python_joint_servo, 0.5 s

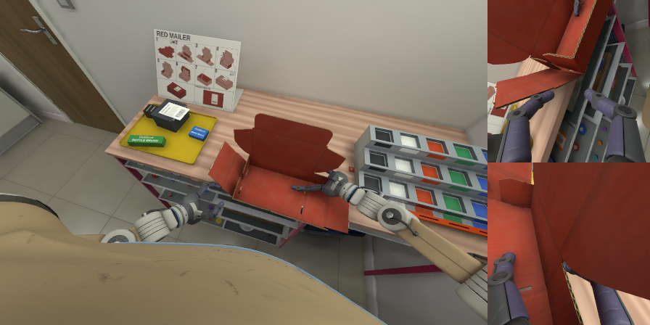R joints 32 27 -66 60 -8 21 103, 492 -104 926, 54 77 -34, 82 -41 39, 58, tips 0 -89 138, 0 -15 122. L joints -14 44 -58 114 29 -18 61, 291 179 926, 75 -40 -52, -66 -38 -65, 48, tips 0 33 146, 0 -31 146. Torso joints 673. Base. Head 17 57. Camera 75 22 1529, 52 16 -84, 29 -96 0
right.servo_j([0.561, 0.478, -1.156, 1.040, -0.133, 0.368, 1.792])
right.gripper.move(0.058)
right.move_thumb(0.000, -0.089, 0.138)
right.move_index(0.000, -0.015, 0.122)
left.servo_j([-0.252, 0.772, -1.008, 1.989, 0.498, -0.320, 1.061])
left.gripper.move(0.048)
left.move_thumb(0.000, 0.033, 0.146)
left.move_index(0.000, -0.031, 0.146)
torso.move(0.673)
base.move(0.000, 0.000, 0.000)
head.move(0.299, 0.999)

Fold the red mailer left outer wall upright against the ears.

right.servo_j([0.528, 0.454, -1.170, 1.012, -0.053, 0.355, 1.703])
right.gripper.move(0.042)
right.move_thumb(0.000, -0.079, 0.143)
right.move_index(0.000, -0.020, 0.116)
left.servo_j([-0.078, 0.714, -1.029, 2.077, 0.285, -0.620, 1.223])
left.gripper.move(0.053)
left.move_thumb(0.000, 0.034, 0.146)
left.move_index(0.000, -0.036, 0.147)
